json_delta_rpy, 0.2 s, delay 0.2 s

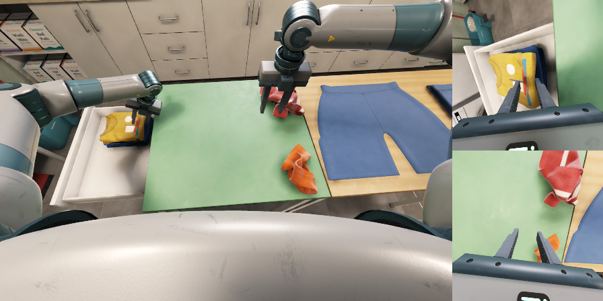R 515 -155 997, 0 0 -100, 0 -100 0, 50. L 609 408 789, -3 51 -86, 6 -86 -51, 40. Base. Head 0 63. Camera 119 0 1468, 45 0 -89, 0 -100 0

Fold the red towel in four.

{"left": {"position": {"x": -0.2, "y": -5.2, "z": 1.5}, "rotation": {"roll": -3.3, "pitch": -0.4, "yaw": -0.3}}}
